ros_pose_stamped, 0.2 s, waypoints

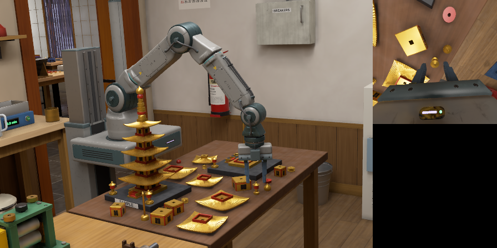R 613 15 55, 1 0 -100, 87 48 0, 44. Base. Camera 1372 -1443 631, -56 80 -22, 82 57 -6
pose: {position: {x: 0.6127, y: 0.0155, z: 0.0547}, orientation: {x: 0.508, y: 0.862, z: 0.000, w: 0.003}}
gripper: {position: 0.0440}
base: {forward: 0.0000, left: 0.0000, turn_left: 0.000}

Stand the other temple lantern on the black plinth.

pose: {position: {x: 0.6122, y: 0.0157, z: 0.0387}, orientation: {x: 0.507, y: 0.862, z: 0.001, w: 0.004}}
base: {forward: 0.0001, left: 0.0000, turn_left: 0.000}
